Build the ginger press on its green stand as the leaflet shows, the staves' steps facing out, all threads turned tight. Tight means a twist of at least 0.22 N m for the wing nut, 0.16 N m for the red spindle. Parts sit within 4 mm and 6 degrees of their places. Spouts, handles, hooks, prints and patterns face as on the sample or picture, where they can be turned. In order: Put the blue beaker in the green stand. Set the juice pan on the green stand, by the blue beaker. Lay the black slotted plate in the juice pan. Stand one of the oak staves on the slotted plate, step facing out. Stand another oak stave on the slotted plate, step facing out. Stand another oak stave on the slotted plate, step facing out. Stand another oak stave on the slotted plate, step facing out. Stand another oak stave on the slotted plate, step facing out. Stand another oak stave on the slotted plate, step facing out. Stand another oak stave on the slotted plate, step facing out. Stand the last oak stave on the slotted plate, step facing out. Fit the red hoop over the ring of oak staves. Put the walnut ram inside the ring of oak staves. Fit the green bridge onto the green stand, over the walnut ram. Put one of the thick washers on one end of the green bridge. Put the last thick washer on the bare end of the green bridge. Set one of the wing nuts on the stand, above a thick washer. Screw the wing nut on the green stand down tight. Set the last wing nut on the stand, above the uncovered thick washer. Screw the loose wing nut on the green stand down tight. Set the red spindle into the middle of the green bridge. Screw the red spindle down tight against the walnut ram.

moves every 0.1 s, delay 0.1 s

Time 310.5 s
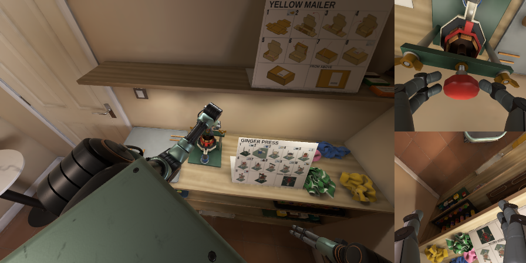C548 R614666254517597519425500566126t500425646i512574647m488574647e558630182 L520651396499590544400501496061t500539638i512462639m488462639e471621311 E541548

L499499498497500500500
L499500497493500500500t500501500
L499500498489500500500
L499500499486499500500
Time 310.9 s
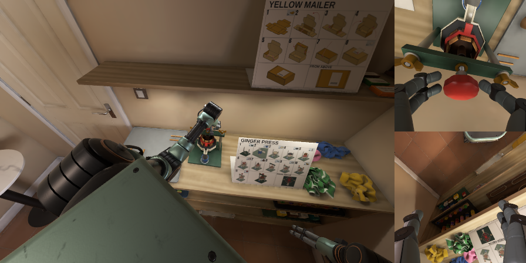C548 R614666254517597519425500566126t500425646i512574647m488574647e557630182 L520652395499591541400501496060t500539637i512462639m488462638e471620313 E541548

L499499500484499499500
L499499500483500499500
L499498501483500499500
L499498500484500500500
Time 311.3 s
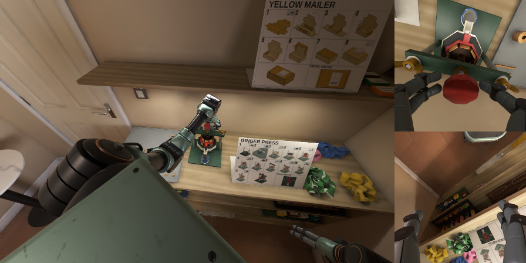C548 R614666254517597519425500566126t500425646i512574647m488574647e557630182 L519652395499598520400500496061t500540637i512462639m488462638e473614321 E541548

L499498500488500500500
L499498499491496499500
L500498499495478499500
L499498499498458500500
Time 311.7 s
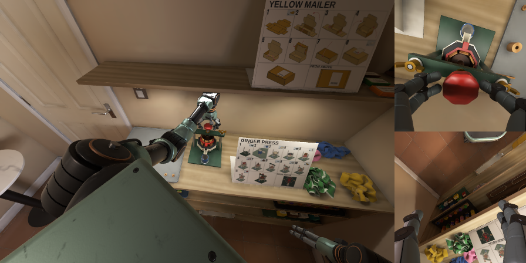C548 R614666254517597519425500566126t500425646i512574647m488574647e557630181 L519652395500600501400500494061t500540637i512462639m488462638e476607328 E541548

L500498498500447500500
L499498498501446500500
L500498499501445500500
L499498499500445500500t500497498i500504494m500505494
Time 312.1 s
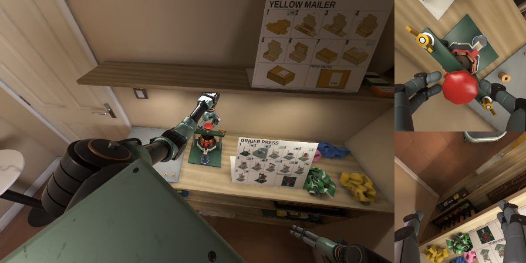C548 R614666254517597519425500566126t500425646i512574647m488574647e557630181 L519651395500600500426500433061t500540637i512462639m488462638e477606328 E541548

L500497499500444499500t500494493i500505493m500506493
L499497499500448500500t500495494i500505493m500505493
L499498499500465500500i500505496m500505497
Lt500499500i500505498m500500501
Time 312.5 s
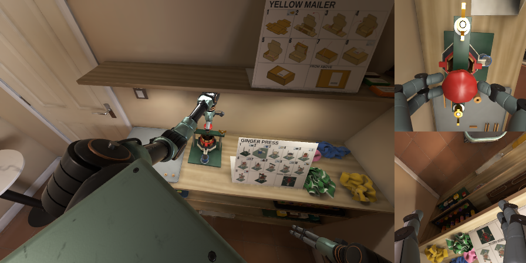C548 R614666254517597519425500566126t500425646i512574647m488574647e557630181 L519651395500600500492500400051t500535632i512467632m488467632e477606329 E541548

Lt500503505i500500501m500501500
Lt500496504i500503500m500504499
Lt500490501i500508498m500509497
Lt500484497i500511496m500512496
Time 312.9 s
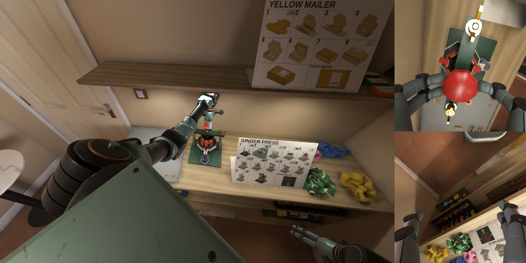C548 R614666254517597519425500566126t500425646i512574647m488574647e557630181 L519651395500600500505500400051t500536635i512468632m488468632e477606329 E541548

hold
Lt500486491i500513495m500513495
L500499498500503500500
L500499498501521500500
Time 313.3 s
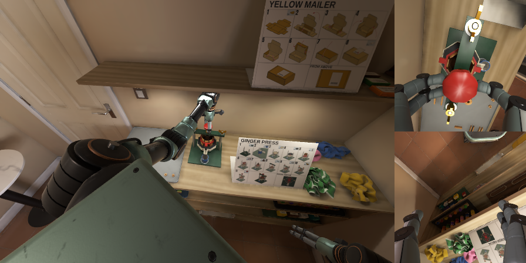C548 R614666254517597519425500566126t500425646i512574647m488574647e557630181 L519651395500600499504500400046t500532634i512470631m488470631e477606329 E541548

L500498498501541500500i500512496
L500497497500551500500
L500497497500554500500
L499497498500554500500
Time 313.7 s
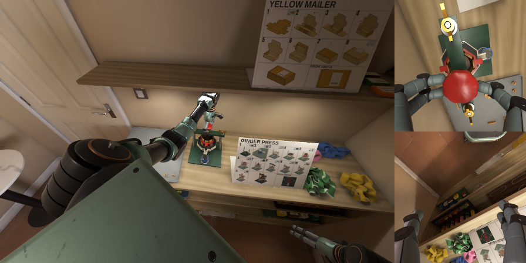C548 R614666254517597519425500566126t500425646i512574647m488574647e557630181 L519651395500600500450500413046t500533633i512471630m488470630e477606328 E541548

L499497498500554500500
L499497498500553500500
L499497498500553500500
L500497498500554500500
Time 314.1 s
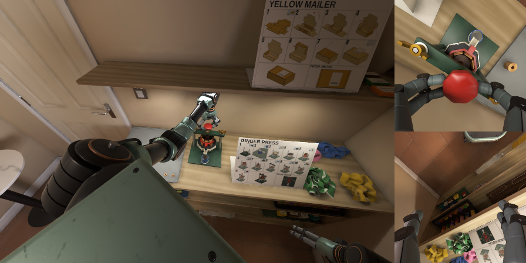C548 R614666254517597519425500566126t500425646i512574647m488574647e557630181 L519651395501600500404501471046t500533633i512471630m488470630e476607328 E541548

L500497498500555501500
L500497498500554501500
L500497498500553500500
L500497498500553500500
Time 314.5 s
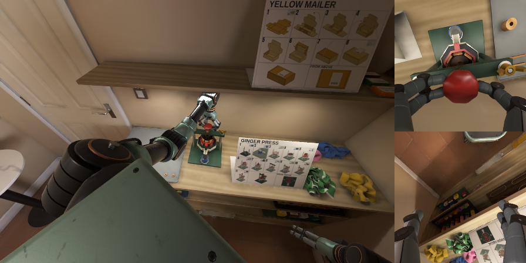C548 R614666254517597519425500566126t500425646i512574647m488574647e557630181 L519652394500600499411500545046t500533633i512471630m488471630e477606328 E541548

L499497499501555500500
L500497499501554500500
L500497499501553500500
L500497499501553500500
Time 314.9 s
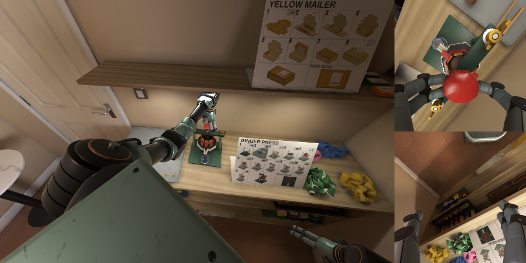C548 R614666254517597519425500566126t500425646i512574647m488574647e557630181 L519652395500600499468501595046t500534633i512471630m488471630e477606328 E541548

L500497499501550500500t500489496i500508498m500509498
L500497499500532500500t500496499i500503500m500503500
L500497499500513500500t500501501i500499500m500499500
Lt500501502i500498500m500498500
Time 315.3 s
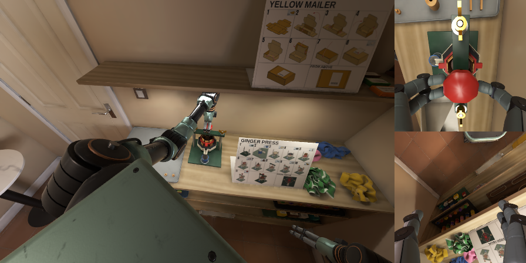C548 R614666254517597519425500566126t500425646i512574647m488574647e558630181 L519652395500600499523501597047t500534633i512470631m488470631e477606328 E541548

Lt500503505i500497501m500497501
Lt500504505i500497503m500496503
L500499498t500506506i500496507m500493508
Lt500501500i500494507m500495507
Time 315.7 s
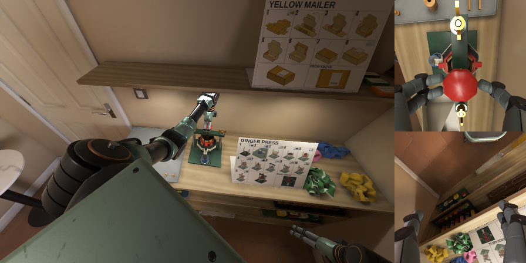C548 R614666254517597519425500566126t500425646i512574647m488574647e557630182 L519651395500600500524500597055t500538638i512466633m488466633e477606329 E541548

Lt500500499i500496505
Lt500499497
Lt500499498
hold
